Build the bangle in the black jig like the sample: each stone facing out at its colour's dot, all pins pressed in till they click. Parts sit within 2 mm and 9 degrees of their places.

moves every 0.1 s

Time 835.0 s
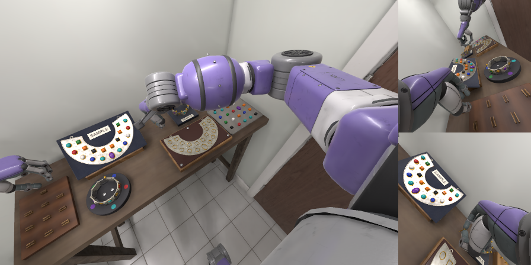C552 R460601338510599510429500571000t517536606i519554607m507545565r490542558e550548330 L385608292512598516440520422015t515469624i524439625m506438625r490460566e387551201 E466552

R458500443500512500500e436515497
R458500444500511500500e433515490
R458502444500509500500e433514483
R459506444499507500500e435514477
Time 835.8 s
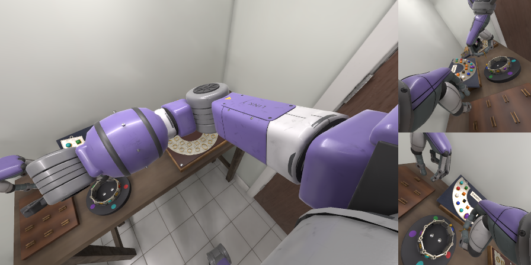C552 R432609299512599508444500583000t517536606i519554607m507545565r490542558e505560316 L385608292512598516440520422015t515469624i524439625m506438625r490460566e387551201 E466552

R497511496
hold
R500502501
hold
R500500500
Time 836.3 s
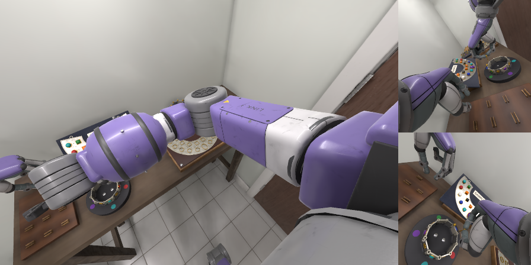C552 R432611299512599508444500583000t517536606i519554607m507545565r490542558e504561315 L385608292512598516440520422015t515469624i524439625m506438625r490460566e387551201 E466552

hold
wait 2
R500500500499500498500
R500501501498500495500
R499501501497500492500
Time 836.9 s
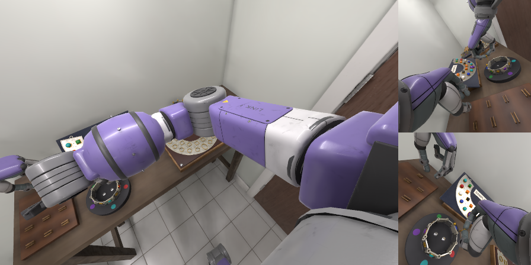C552 R432611299516599506444504583000t517536606i519554607m507545565r490542558e503561315 L385608292512598516440520422015t515469624i524439625m506438625r490460566e387551201 E466552

R499501501496500491500
R500501500497500493500
R500503500
R500506500
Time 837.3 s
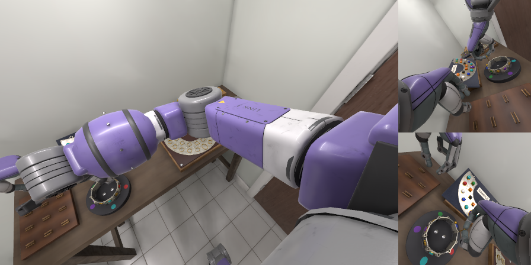C552 R432612299524597503445511583000t517536606i519554607m507545565r490542558e501560314 L385608292512598516440520422015t515469624i524439625m506438625r490460566e387551201 E466552

R500507500
R500506500
R500506500
R500506500
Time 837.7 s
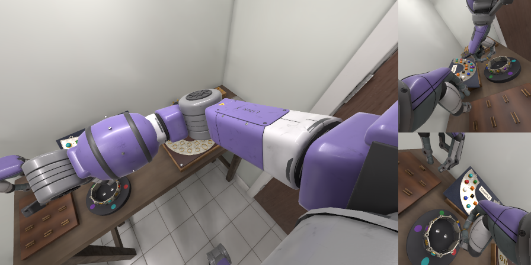C552 R432614299524597503445511583000t517536606i519553607m507545565r490542558e501561313 L385608292512598516440520422015t515469624i524439625m506438625r490460566e387551201 E466552

R500506500
hold
hold
hold
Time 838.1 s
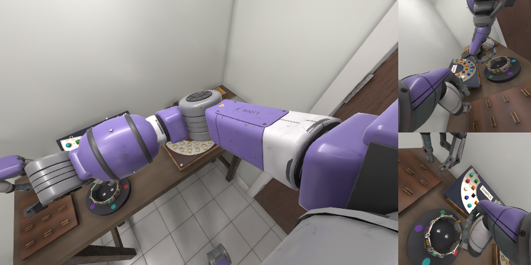C552 R432615299524597503445511583000t517536606i519554607m507545565r490542558e501562313 L385608292512598516440520422015t515469624i524439625m506438625r490460566e387551201 E466552

Ri500498500
Rt500501500i500499500
Rt500499500i500501500
Rt500498500
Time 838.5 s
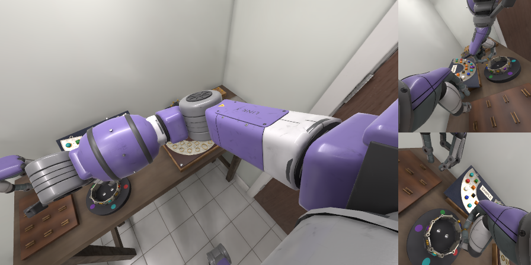C552 R432615299524597503445511583000t517535606i519555607m507545565r490542558e501562313 L385608292512598516440520422015t515469624i524439625m506438625r490460566e387551201 E466552

Rt500498500i500502500
Rt500498500i500502500
R500500500499500501500
R500498500497500506500i499503500m500500502r500499502
R501495500495501511500t500502500m500499505r500499504
